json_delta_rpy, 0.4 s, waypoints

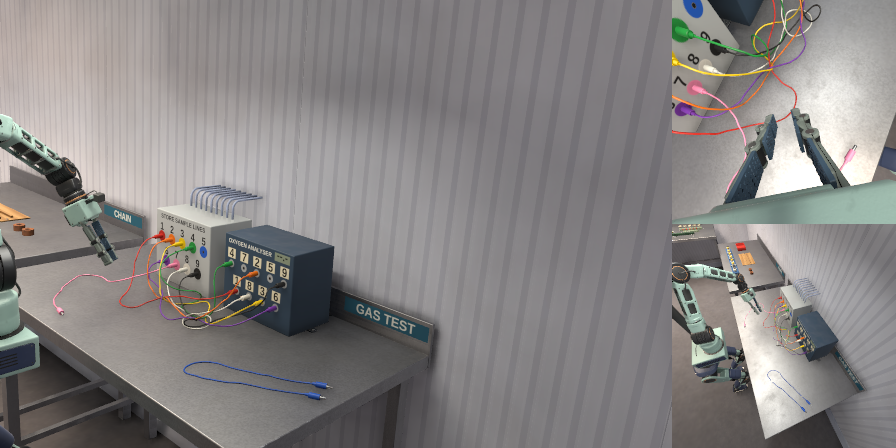R 433 175 147, 30 -40 -87, -80 -60 0, 26. Base. Camera -485 -1447 741, 75 62 -24, 65 -76 8

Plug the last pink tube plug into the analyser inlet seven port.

{"arm": {"position": {"x": -100.4, "y": 12.5, "z": -39.5}, "rotation": {"roll": -0.4, "pitch": 0.2, "yaw": -36.3}}, "base": {"forward": -0.5, "left": 0.1, "turn_left": 0.0}}
